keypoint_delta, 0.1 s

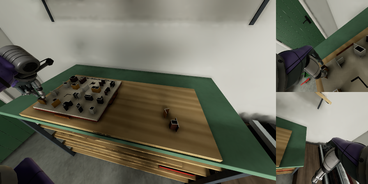R 422 30 -6, 0 100 0, 67 0 74, 96, tips 15 -12 123, 21 106 124, 4 106 125, -13 107 122. L -495 312 343, -1 100 -2, 97 1 -24, 13, tips 15 -28 124, 15 -66 126, 7 -45 70, -10 -40 65. Base. Head 27 40. Camera 395, 0 64 77, 100 0 0

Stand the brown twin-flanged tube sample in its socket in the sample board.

R500500500 L551483508504500492496500510t500505500i500495499m499500502r500500500 B500500500 E500500
